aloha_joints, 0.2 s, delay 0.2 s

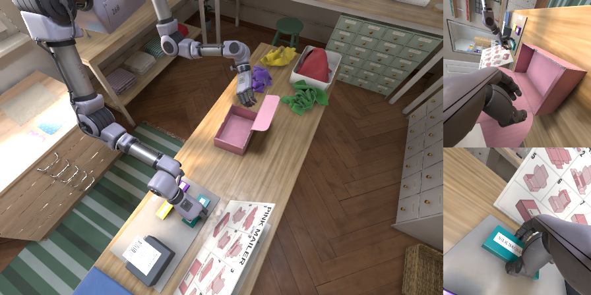R joints 1 22 74 17 -39 9, 463 -462 823, 0 0 -100, 98 -20 0, 50, tips 15 15 124, 23 80 125, 5 80 125, -12 42 56, -28 40 51. L joints 7 -11 95 33 -74 -112, 525 83 937, 62 -8 -78, 11 99 -2, 30, tips 15 -24 124, 23 -70 125, 5 -69 125, -13 -70 122, -33 -70 110. Torso joints 613. Base. Camera 643 -594 1669, -19 46 -87, 94 35 -2
[0.125, -0.195, 1.659, 0.572, -1.292, -1.952, 0.31, 0.015, -0.024, 0.124, 0.023, -0.070, 0.125, 0.005, -0.069, 0.125, -0.013, -0.070, 0.122, -0.033, -0.070, 0.110, 0.010, 0.379, 1.288, 0.299, -0.674, 0.152, 0.52, 0.015, 0.015, 0.124, 0.023, 0.080, 0.125, 0.005, 0.080, 0.125, -0.012, 0.042, 0.056, -0.028, 0.040, 0.051, 0.613, 0.000, 0.000, 0.000]

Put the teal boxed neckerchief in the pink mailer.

[0.125, -0.195, 1.659, 0.572, -1.292, -1.952, 0.32, 0.015, -0.024, 0.124, 0.023, -0.070, 0.125, 0.005, -0.070, 0.125, -0.013, -0.069, 0.122, -0.033, -0.070, 0.110, -0.059, 0.457, 1.531, 0.306, -0.837, 0.252, 0.36, 0.016, 0.030, 0.122, 0.023, 0.075, 0.125, 0.005, 0.073, 0.124, -0.012, 0.042, 0.056, -0.027, 0.040, 0.051, 0.613, 0.000, 0.000, 0.000]
